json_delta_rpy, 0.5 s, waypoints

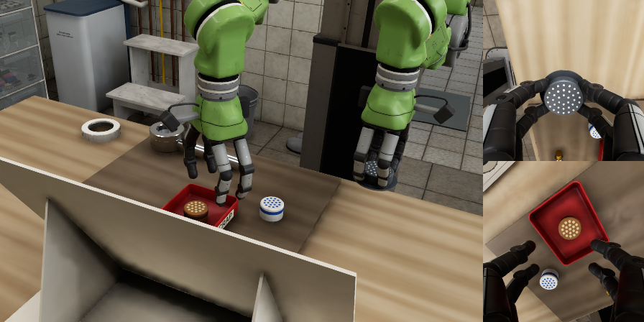R 596 -22 948, 1 0 -100, -46 -89 -1, 72, tips 19 -44 146, 18 44 147, -18 44 147, -18 -43 147. L 442 192 963, 0 0 -100, 100 -1 0, 36, tips 19 26 146, 18 -26 146, -18 -26 146, -18 26 146. Base. Camera 1170 334 1383, -76 -41 -51, -50 87 4

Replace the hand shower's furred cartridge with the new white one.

{"right": {"position": {"x": -58.9, "y": 66.6, "z": -14.3}, "rotation": {"roll": -0.1, "pitch": 0.6, "yaw": -5.9}, "grip": 0.59, "thumb": {"thumb_x": -0.2, "thumb_y": -1.3, "thumb_z": 0.2}, "index": {"index_x": 0.0, "index_y": 1.9, "index_z": -0.2}, "middle": {"middle_x": 0.0, "middle_y": 1.7, "middle_z": -0.2}, "ring": {"ring_x": 0.0, "ring_y": -1.5, "ring_z": -0.2}}, "left": {"position": {"x": 0.0, "y": 0.8, "z": 0.0}, "rotation": {"roll": 0.1, "pitch": 0.0, "yaw": 0.0}, "grip": 0.16, "thumb": {"thumb_x": -0.8, "thumb_y": -7.6, "thumb_z": -2.1}, "index": {"index_x": 2.0, "index_y": 11.0, "index_z": -3.0}, "middle": {"middle_x": 2.0, "middle_y": 11.0, "middle_z": -3.0}, "ring": {"ring_x": 2.0, "ring_y": -11.0, "ring_z": -3.0}}}
